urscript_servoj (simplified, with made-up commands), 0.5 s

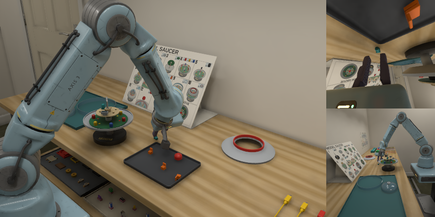R joints 27 34 17 117 36 39 -131, 533 -17 41, 21 50 -84, -92 39 0, 23. Torso joints 430. Base. Camera -133 -666 552, 67 62 -41, 68 -74 0
servoj([0.4787, 0.5866, 0.2915, 2.0474, 0.6315, 0.6748, -2.2786])
rq_move(173)
set_torso([0.430])
set_base([0.000, 0.000, 0.0000])

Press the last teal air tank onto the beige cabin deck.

servoj([0.2436, 0.5419, 0.1036, 2.0068, 0.4163, 0.6718, -1.9942])
